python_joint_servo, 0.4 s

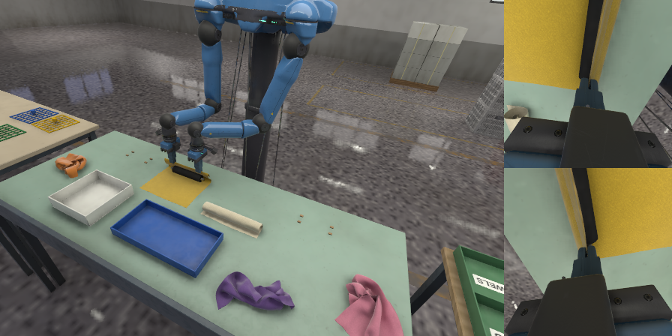R joints 9 -8 107 0 -98 -99, 381 -265 75, 0 0 -100, 100 0 0, 2. L joints -46 13 82 0 -96 -44, 382 -98 77, -1 1 -100, -100 1 1, 2. Torso joints 790. Base. Camera 1198 520 824, -75 -31 -58, -42 90 8
right.servo_j([0.161, -0.143, 1.859, -0.002, -1.714, -1.729])
right.gripper.move(0.002)
left.servo_j([-0.806, 0.228, 1.434, -0.002, -1.671, -0.772])
left.gripper.move(0.002)
torso.move(0.790)
base.move(0.000, 0.000, 0.000)

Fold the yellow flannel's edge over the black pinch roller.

right.servo_j([0.153, -0.099, 1.785, -0.001, -1.682, -1.722])
right.gripper.move(0.004)
left.servo_j([-0.780, 0.257, 1.360, -0.003, -1.615, -0.798])
left.gripper.move(0.003)
